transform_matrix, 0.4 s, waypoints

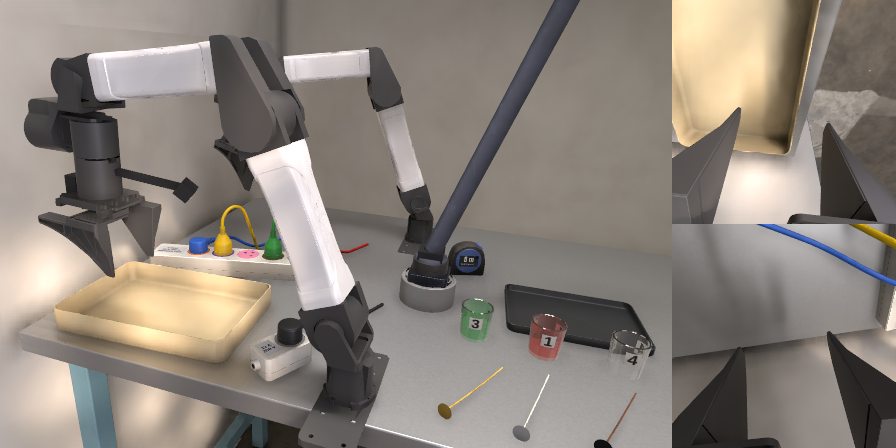R 430 -151 136, 29 10 -95, -12 99 6, 75. L 397 296 134, 4 0 -100, 3 100 0, 75. Camera -68 803 424, 28 -90 -34, -95 -31 4
right matrix: -0.949 -0.118 0.293 0.430 -0.094 0.991 0.096 -0.151 -0.301 0.063 -0.951 0.136; gripper: 0.075
left matrix: -0.999 0.034 0.042 0.397 0.034 0.999 -0.001 0.296 -0.042 0.001 -0.999 0.134; gripper: 0.075

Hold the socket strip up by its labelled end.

right matrix: -0.861 -0.209 0.464 0.461 -0.155 0.976 0.153 -0.018 -0.485 0.060 -0.872 0.117
